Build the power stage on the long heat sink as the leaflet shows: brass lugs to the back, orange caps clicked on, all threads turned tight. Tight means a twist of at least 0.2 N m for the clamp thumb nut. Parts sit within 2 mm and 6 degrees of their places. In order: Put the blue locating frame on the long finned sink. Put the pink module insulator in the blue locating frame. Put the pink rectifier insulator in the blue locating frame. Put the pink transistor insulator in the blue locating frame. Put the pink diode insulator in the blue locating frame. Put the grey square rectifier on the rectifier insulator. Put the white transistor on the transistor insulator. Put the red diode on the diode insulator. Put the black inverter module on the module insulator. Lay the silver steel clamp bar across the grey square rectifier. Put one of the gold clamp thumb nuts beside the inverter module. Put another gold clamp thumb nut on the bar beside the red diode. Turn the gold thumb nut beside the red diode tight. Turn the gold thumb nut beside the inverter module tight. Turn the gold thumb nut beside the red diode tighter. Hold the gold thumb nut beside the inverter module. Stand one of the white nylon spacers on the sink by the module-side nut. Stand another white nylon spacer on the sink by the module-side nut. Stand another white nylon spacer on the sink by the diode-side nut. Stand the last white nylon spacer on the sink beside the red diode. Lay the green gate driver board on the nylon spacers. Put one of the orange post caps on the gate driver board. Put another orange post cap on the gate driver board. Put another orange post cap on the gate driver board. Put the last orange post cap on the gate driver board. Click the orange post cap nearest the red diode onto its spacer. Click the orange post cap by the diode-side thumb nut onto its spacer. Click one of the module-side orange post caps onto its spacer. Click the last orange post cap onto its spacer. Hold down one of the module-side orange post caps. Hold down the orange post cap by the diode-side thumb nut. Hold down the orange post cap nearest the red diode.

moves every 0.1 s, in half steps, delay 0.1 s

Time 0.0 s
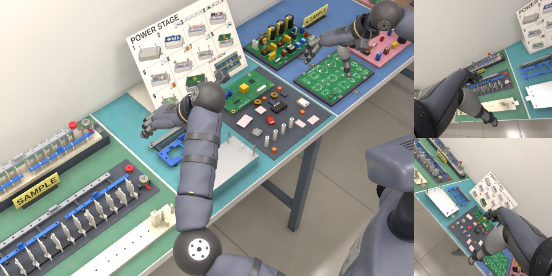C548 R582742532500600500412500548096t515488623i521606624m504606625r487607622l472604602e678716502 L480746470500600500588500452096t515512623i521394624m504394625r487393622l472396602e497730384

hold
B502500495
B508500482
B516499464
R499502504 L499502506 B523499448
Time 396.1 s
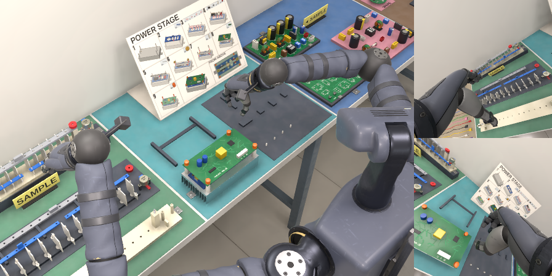C548 R525777529500600500425500566020t515522624i515572625m507543574r490540566l478539559e620745540 L427746439500600500578500437096t515512623i521394624m504394625r487393622l472396602e462745362

R583466461498472499500
R589484458498474499500
R587496459498474500500
R581502462500476500500
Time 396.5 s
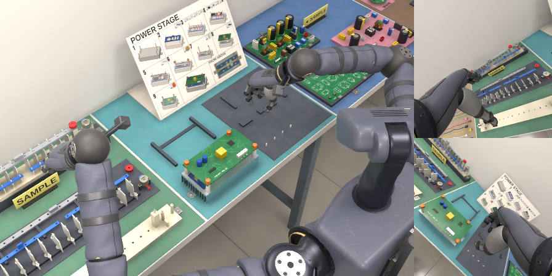C548 R542771521500600500413500549020t515522624i515572625m507543574r490540566l478539559e638745539 L427746439500600500578500437096t515512623i521394624m504394625r487393622l472396602e462745362

R568502467500480498500e573502487
R555504472498484499500
R537508481498490499500
R520514489
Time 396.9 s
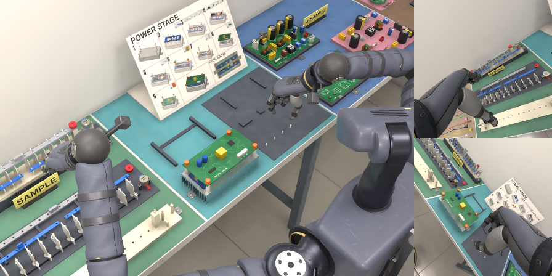C548 R556771514500600500407500537020t515522624i515572625m507543574r490540566l478539559e651746536 L427746439500600500578500437096t515512623i521394624m504394625r487393622l472396602e462745362

R507510496
R502504500500500500500
hold
hold
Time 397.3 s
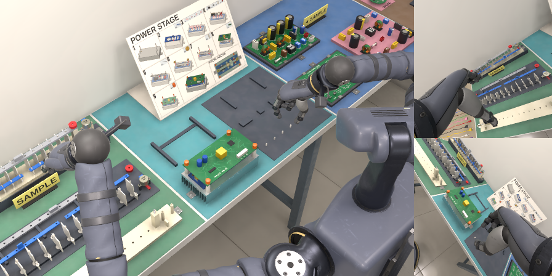C548 R557773513500600500407500536020t515522624i515572625m507543574r490540566l478539559e652747536 L427746439500600500578500437096t515512623i521394624m504394625r487393622l472396602e462745362

hold
hold
hold
hold
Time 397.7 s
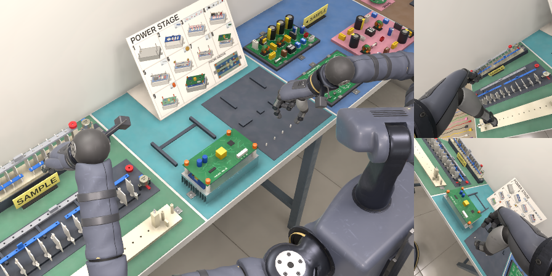C548 R557773514500600500407500536020t515522624i515572625m507543574r490540566l478539559e652747536 L427746439500600500578500437096t515512623i521394624m504394625r487393622l472396602e462745362

hold
hold
hold
hold
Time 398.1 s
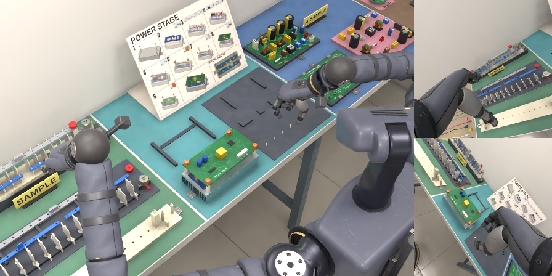C548 R557773513500600500407500536020t515522624i515572625m507543574r490540566l478539559e652747536 L427746439500600500578500437096t515512623i521394624m504394625r487393622l472396602e462745362

done
